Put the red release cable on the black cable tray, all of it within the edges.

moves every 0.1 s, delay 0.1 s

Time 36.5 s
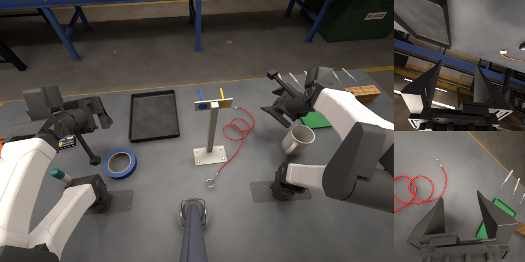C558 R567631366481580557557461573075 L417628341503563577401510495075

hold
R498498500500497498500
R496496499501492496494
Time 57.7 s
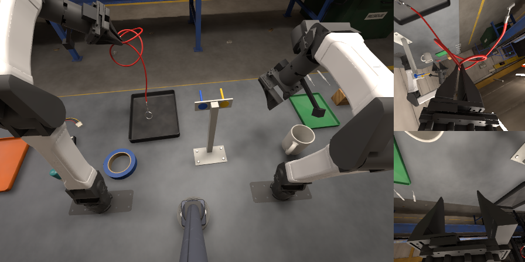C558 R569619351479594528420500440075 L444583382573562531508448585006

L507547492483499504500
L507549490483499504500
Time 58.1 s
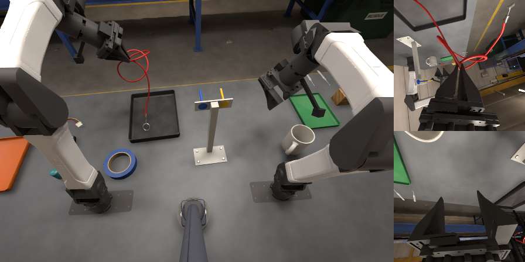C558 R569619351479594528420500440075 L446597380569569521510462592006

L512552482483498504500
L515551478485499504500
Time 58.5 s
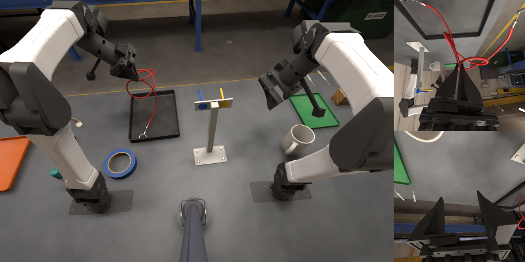C558 R569619351479594528420500440075 L450616374565576507510482598006

L519547473487499505500
L518545475487499505500
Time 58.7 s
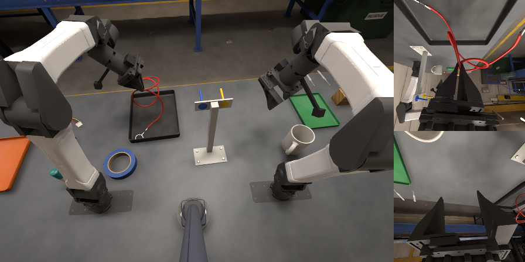C558 R569619351479594528420500440075 L454625371562578502510489599006

L513542479490499505500
L507542484
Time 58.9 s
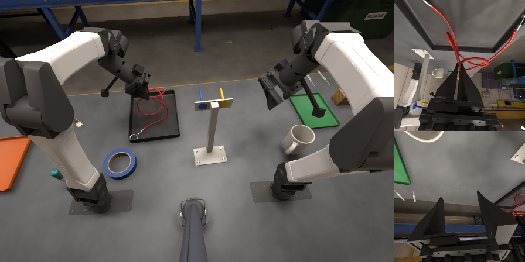C558 R569619351479594528420500440075 L457632368561579498510494599006

L501544488495499504500
L498545489495499504500
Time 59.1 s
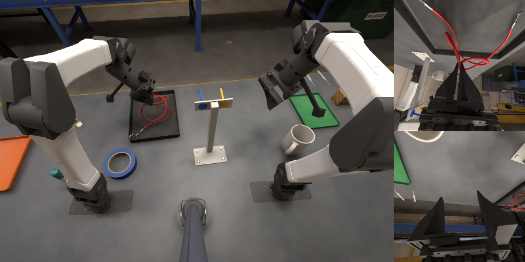C558 R569619351479594528420500440075 L459638367560580498510495599006

L497543490495499505500
L497539489
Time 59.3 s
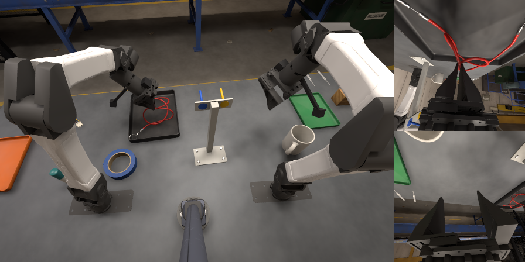C558 R569619351479594528420500440075 L459644367560580498510495599006

L497529488
hold
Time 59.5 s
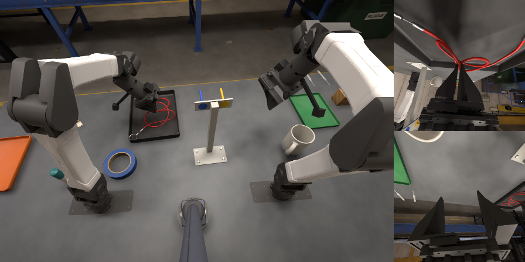C558 R569619351479594528420500440075 L459649368559581499510494599006

hold
hold
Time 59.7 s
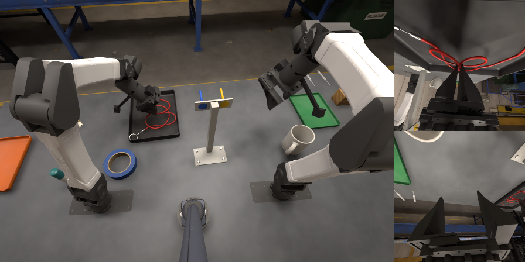C558 R569619351479594528420500440075 L459651367559581499510494599006

hold
hold
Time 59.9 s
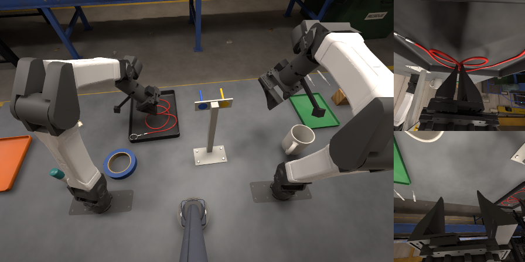C558 R569619351479594528420500440075 L459651367558581499510495599006

hold
hold
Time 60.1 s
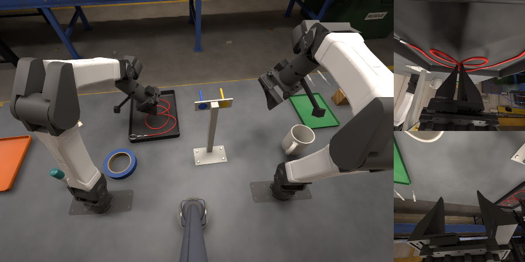C558 R569619351479594528420500440075 L459651367558581498510495599006

hold
hold
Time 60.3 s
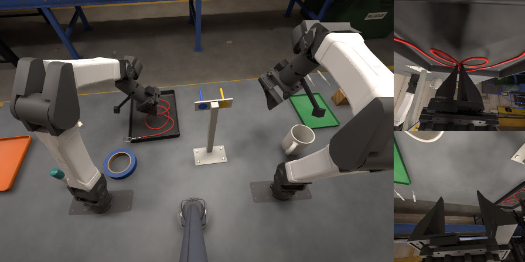C558 R569619351479594528420500440075 L459651367558581498510495599006

L498497492498500501500
L499485494502500500500
L500469498507500498500
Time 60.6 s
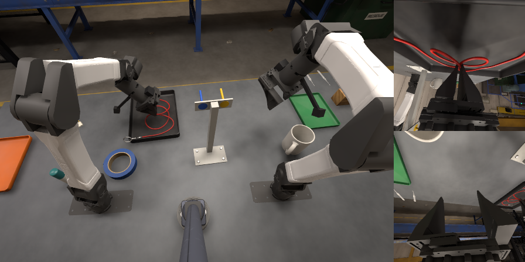C558 R569619351479594528420500440075 L459651366558581498510495599006

L499456502511500496500
L499449506514501494500
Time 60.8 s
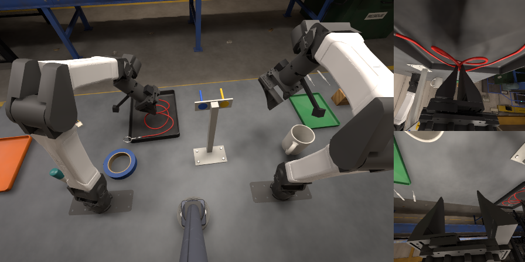C558 R569619351479594528420500440075 L458645367559580502510490599006

L496446511515501493500
L493443520516501493500
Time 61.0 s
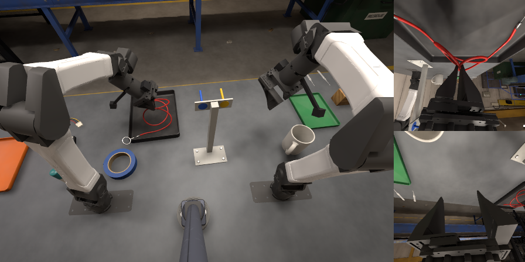C558 R569619351479594528420500440075 L458637367562578508510483598006

L490441527516502493500
L489441533516502494500
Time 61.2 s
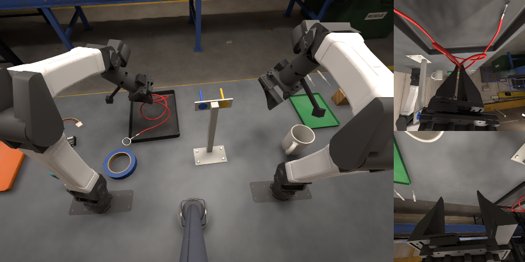C558 R569619351479594528420500440075 L457629370565575513509475596006

L486442536516502494500
L485444537516502495500
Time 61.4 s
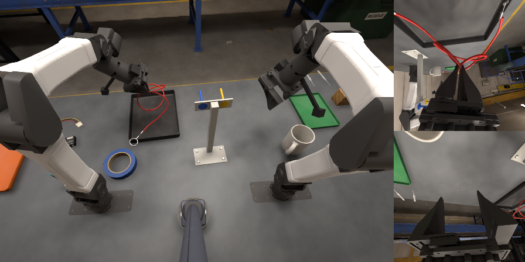C558 R569619351479594528420500440075 L455619375567572518509467594006

L483445536515502495500
L483442532514502496500
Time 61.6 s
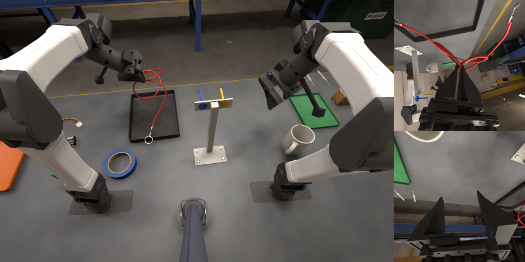C558 R569619351479594528420500440075 L452610381570568523509460591006

L485439527514502496500
L488438519514502497500
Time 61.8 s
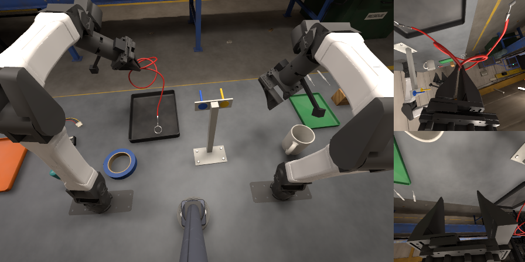C558 R569619351479594528420500440075 L449601386571565527508454588006

L491440512513502497500
L493449508511502498500
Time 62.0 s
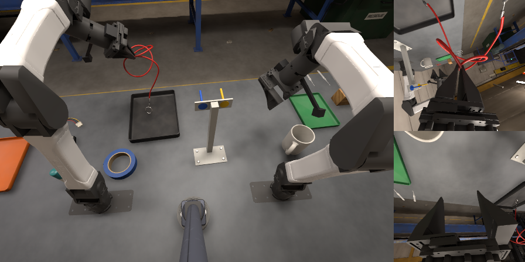C558 R569619351479594528420500440075 L447594389572562530508450586006

L494460506509502498500
L496475505
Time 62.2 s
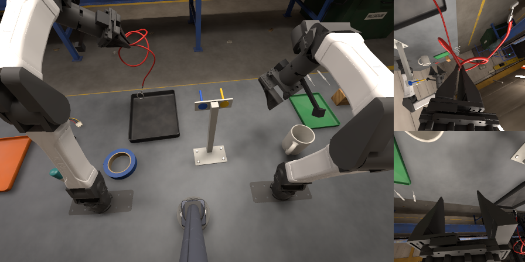C558 R569619351479594528420500440075 L446584390573559534508444582006

hold
hold
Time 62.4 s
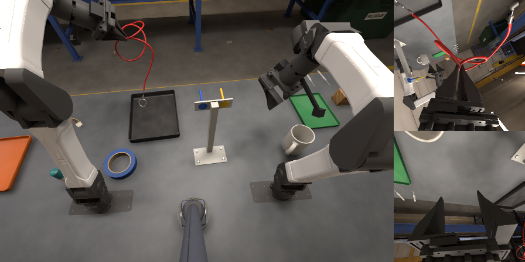C558 R569619351479594528420500440075 L445581390574558534507443582006

hold
hold
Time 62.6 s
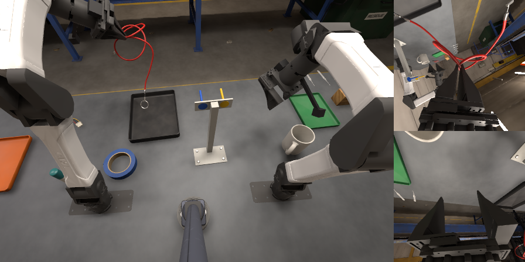C558 R569619351479594528420500440075 L445581390574559534507443582006

hold
hold
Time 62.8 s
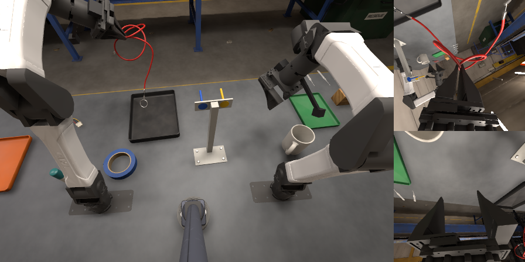C558 R569619351479594528420500440075 L445581390574559534507443582006

hold
hold
